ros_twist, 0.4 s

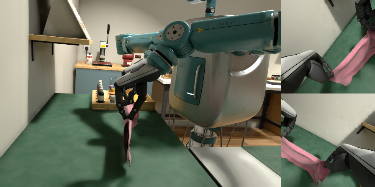R 423 100 956, 6 20 -98, 93 -37 -1, 0, tips 16 50 122, 16 65 125, 7 45 63. L 493 278 954, 2 7 -100, -93 36 0, 0, tips 17 -41 123, 18 -55 124, 7 -45 63. Base. Camera 670 761 1131, -38 -90 -22, -92 37 9

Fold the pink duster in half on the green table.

right_twist: {linear: {x: 0.047, y: -0.016, z: -0.052}, angular: {x: 0.00, y: 0.00, z: 0.00}}
right_gripper: {position: 0.000}
right_thumb: {thumb_x: 0.000, thumb_y: 0.000, thumb_z: 0.000}
right_index: {index_x: 0.000, index_y: 0.000, index_z: 0.000}
right_middle: {middle_x: 0.000, middle_y: 0.000, middle_z: 0.000}
left_twist: {linear: {x: 0.050, y: -0.017, z: -0.051}, angular: {x: 0.00, y: 0.00, z: 0.00}}
left_gripper: {position: 0.000}
left_thumb: {thumb_x: 0.000, thumb_y: 0.000, thumb_z: 0.000}
left_index: {index_x: 0.000, index_y: 0.000, index_z: 0.000}
left_middle: {middle_x: 0.000, middle_y: 0.000, middle_z: 0.000}
cmd_vel: {linear: {x: 0.000, y: 0.000}, angular: {z: 0.000}}
